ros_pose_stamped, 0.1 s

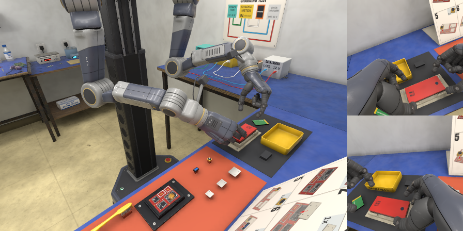R 479 52 859, -2 75 -66, 100 2 -1, 32, tips 15 15 124, 15 79 125, 6 44 74, -10 40 66, -22 39 59. L 471 150 893, 1 -37 -93, -100 -2 0, 34, tips 15 -13 124, 15 -80 125, 6 -43 74, -10 -40 66, -22 -39 59. Base. Camera 764 -443 1248, -66 55 -51, 65 76 -3
right_pose: {position: {x: 0.4792, y: 0.0517, z: 0.8587}, orientation: {x: -0.639, y: -0.648, z: -0.288, w: 0.298}}
right_gripper: {position: 0.0316}
right_thumb: {thumb_x: 0.0152, thumb_y: 0.0146, thumb_z: 0.1244}
right_index: {index_x: 0.0153, index_y: 0.0788, index_z: 0.1252}
right_middle: {middle_x: 0.0061, middle_y: 0.0436, middle_z: 0.0743}
right_ring: {ring_x: -0.0097, ring_y: 0.0403, ring_z: 0.0657}
right_little: {little_x: -0.0216, little_y: 0.0392, little_z: 0.0592}
left_pose: {position: {x: 0.4706, y: 0.1499, z: 0.8929}, orientation: {x: 0.699, y: -0.689, z: 0.137, w: 0.132}}
left_gripper: {position: 0.0336}
left_thumb: {thumb_x: 0.0151, thumb_y: -0.0132, thumb_z: 0.1244}
left_index: {index_x: 0.0152, index_y: -0.0805, index_z: 0.1255}
left_middle: {middle_x: 0.0061, middle_y: -0.0431, middle_z: 0.0744}
left_ring: {ring_x: -0.0096, ring_y: -0.0399, ring_z: 0.0660}
left_little: {little_x: -0.0216, little_y: -0.0393, little_z: 0.0595}
base: {forward: 0.0000, left: 0.0000, turn_left: 0.000}

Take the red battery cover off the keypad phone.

right_pose: {position: {x: 0.4814, y: 0.0719, z: 0.8403}, orientation: {x: -0.636, y: -0.646, z: -0.296, w: 0.301}}
right_gripper: {position: 0.0339}
right_thumb: {thumb_x: 0.0152, thumb_y: 0.0130, thumb_z: 0.1244}
right_index: {index_x: 0.0154, index_y: 0.0805, index_z: 0.1251}
right_middle: {middle_x: 0.0061, middle_y: 0.0436, middle_z: 0.0750}
right_ring: {ring_x: -0.0097, ring_y: 0.0401, ring_z: 0.0667}
right_little: {little_x: -0.0214, little_y: 0.0391, little_z: 0.0590}
left_pose: {position: {x: 0.4734, y: 0.1389, z: 0.8794}, orientation: {x: 0.700, y: -0.688, z: 0.137, w: 0.130}}
left_gripper: {position: 0.0348}
left_thumb: {thumb_x: 0.0152, thumb_y: -0.0121, thumb_z: 0.1243}
left_index: {index_x: 0.0152, index_y: -0.0813, index_z: 0.1255}
left_middle: {middle_x: 0.0061, middle_y: -0.0429, middle_z: 0.0745}
left_ring: {ring_x: -0.0097, ring_y: -0.0397, ring_z: 0.0661}
left_little: {little_x: -0.0216, little_y: -0.0393, little_z: 0.0597}
base: {forward: -0.0001, left: -0.0001, turn_left: 0.000}
